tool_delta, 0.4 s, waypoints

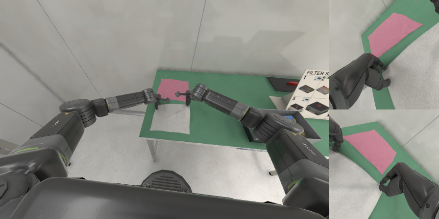R 155 568 494, 0 100 0, 0 0 100, 0, tips 15 34 125, 18 46 124, 6 45 63, -10 43 56, -22 42 51. L -50 614 510, 0 100 -1, -20 -1 -98, 20, tips 14 -22 124, 15 -72 125, 6 -44 74, -10 -41 66, -22 -39 60. Base. Head 6 52. Camera 629, 0 79 61, 100 0 0

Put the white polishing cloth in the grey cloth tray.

R500500500t502523492i503481490m500499500r500500500l500500500 L500505501500500500492t500494500i499506500m500500500r500500500l500500500 B500500500 E501500
